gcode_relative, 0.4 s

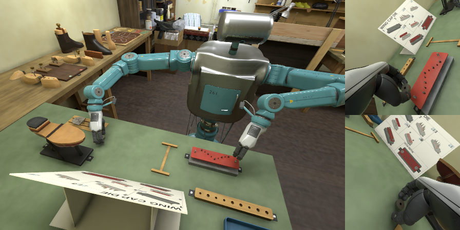R 531 -543 866, 0 0 -100, 94 34 0, 42, tips 15 19 124, 24 75 126, 6 76 125. L 510 88 967, 0 0 -100, -94 34 0, 17, tips 15 -32 124, 23 -66 125, 6 -62 125. Base. Camera 939 -107 1478, -73 -15 -66, -25 97 6

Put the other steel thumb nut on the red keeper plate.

T1 G91 G1 X0.0 Y0.0 Z0.0 A0.0 B0.0 C0.0 S24.6
T1 M100 (thumb) -0.1 6.5 -0.1
T1 M100 (index) 0.1 -4.6 -0.1
T1 M100 (middle) 0.0 -5.0 0.0
T2 G91 G1 X0.0 Y0.0 Z0.0 A0.0 B0.0 C0.0 S2.6
